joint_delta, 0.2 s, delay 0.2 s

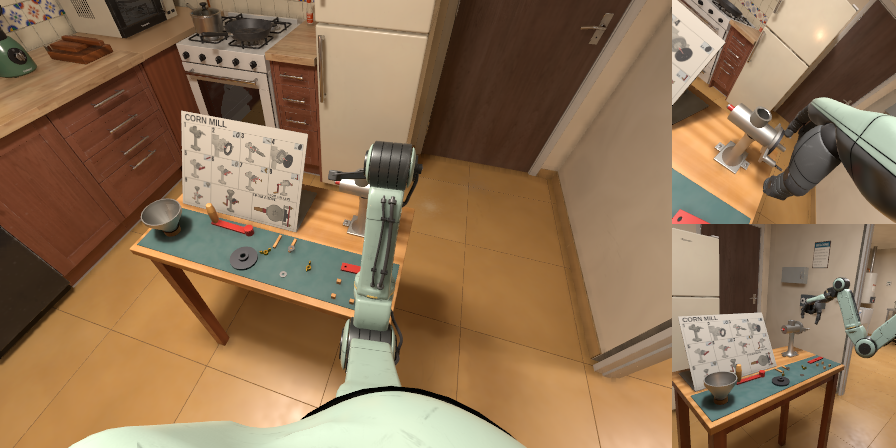R joints -23 31 124 -6 -108 1, 618 228 237, 18 3 -98, 94 29 18, 54, tips 20 6 149, 20 106 149, 8 52 90, -13 49 79. Torso joints 585. Base. Head 31 49. Camera 97 41 739, 56 34 -75, 52 -85 0

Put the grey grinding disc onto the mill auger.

R395442539455504534476t502517480i502484482m500500500r500500500 B500500500 E499500
